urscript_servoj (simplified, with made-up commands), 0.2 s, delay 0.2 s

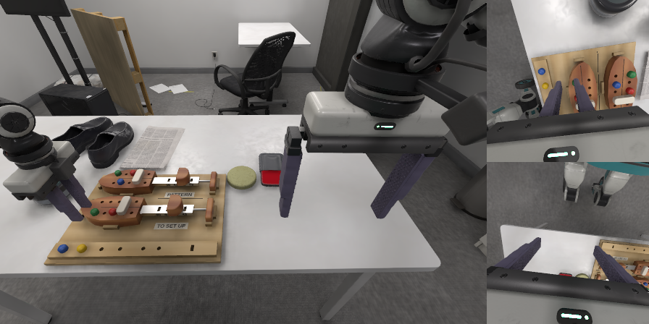R joints 114 38 -87 116 -65 97 -100, 351 -127 276, 0 0 -100, 0 100 0, 128. L joints 96 66 -103 91 92 -82 -63, 474 409 91, 1 0 -100, 100 2 1, 29. Torso joints 307. Base. Camera 154 1 534, 75 1 -66, 1 -100 0
right: servoj([1.9971, 0.6621, -1.5182, 2.0268, -1.1263, 1.6973, -1.7385])
right: rq_move(0)
left: servoj([1.6736, 1.1471, -1.8042, 1.5923, 1.6038, -1.4272, -1.1079])
left: rq_move(197)
set_torso([0.307])
set_base([0.000, 0.000, 0.0000])

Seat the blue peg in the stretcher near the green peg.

left: servoj([1.6477, 1.3721, -1.8037, 1.8033, 1.5449, -1.4132, -1.1141])
set_base([0.000, 0.000, 0.0001])
